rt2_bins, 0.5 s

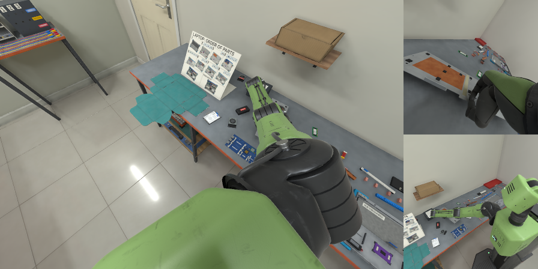R 345 -619 28, -9 -3 -100, -94 -33 9, 0, tips 17 39 106, 19 52 108, 6 44 65, -10 42 58. Base. Camera 108 -37 681, 44 -27 -86, -53 -85 0

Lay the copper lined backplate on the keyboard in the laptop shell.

0 128 129 169 128 128 128 255 129 130 126 129 126 126 128 128 128 128 128 128 128 128 128
